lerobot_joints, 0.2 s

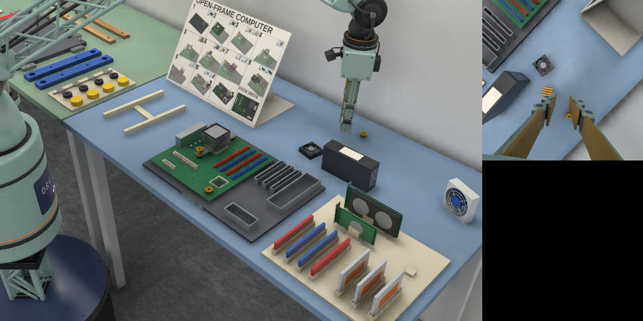R joints -7 54 66 0 61 16, 993 127 855, -3 0 -100, 15 99 -1, 36. Torso joints 20. Base. Camera 700 -1223 1744, 0 79 -61, 100 1 1
{"j1.pos": -7.5, "j2.pos": 54.2, "j3.pos": 66.3, "j4.pos": 0.2, "j5.pos": 61.3, "j6.pos": 15.8, "grip.pos": 20, "t1.pos": 20.2, "forward.pos": 0.0, "left.pos": 0.0, "turn_left.pos": 0.0}

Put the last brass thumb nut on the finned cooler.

{"j1.pos": -7.9, "j2.pos": 58.4, "j3.pos": 57.9, "j4.pos": -0.1, "j5.pos": 63.6, "j6.pos": 15.9, "grip.pos": 20, "t1.pos": 20.2, "forward.pos": 0.0, "left.pos": -0.1, "turn_left.pos": 0.0}
